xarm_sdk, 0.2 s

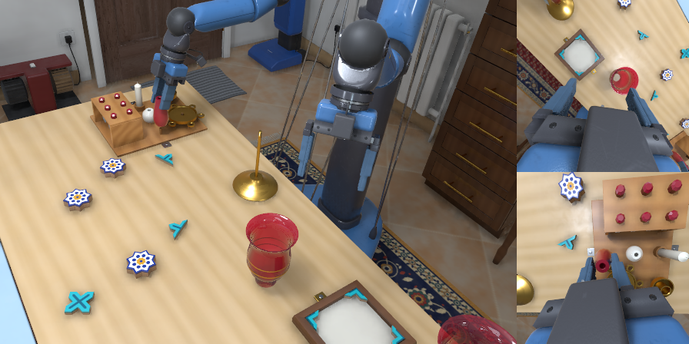R 527 -169 118, 34 5 -94, 14 -99 0, 31. L 486 464 314, 26 22 -94, 64 -77 0, 94. Base. Camera 972 898 843, -46 -61 -64, -83 55 7
right.set_servo_cartesian([526.7, -169.0, 118.4, -179.9, -19.9, 8.2])
right.set_gripper_position(285)
left.set_servo_cartesian([485.7, 463.7, 314.2, -180.0, -20.2, 40.0])
left.set_gripper_position(850)
base.move(0.0, 0.0, 0.0)

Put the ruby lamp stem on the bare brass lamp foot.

right.set_servo_cartesian([516.4, -142.5, 154.4, -179.9, -19.9, 12.2])
right.set_gripper_position(240)
left.set_servo_cartesian([485.1, 463.9, 314.3, -180.0, -20.2, 40.0])
